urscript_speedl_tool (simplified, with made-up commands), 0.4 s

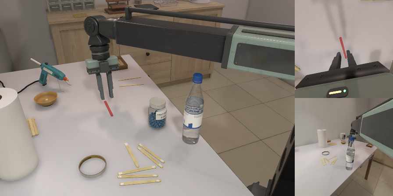R -155 490 800, 8 98 -19, 93 0 37, 22. Camera 548, 0 53 85, 100 0 0

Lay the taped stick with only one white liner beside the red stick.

speedl(in_tool([-0.086, 0.000, 0.021, 0.01, 0.06, -0.01]), a=5)
rq_move(203)
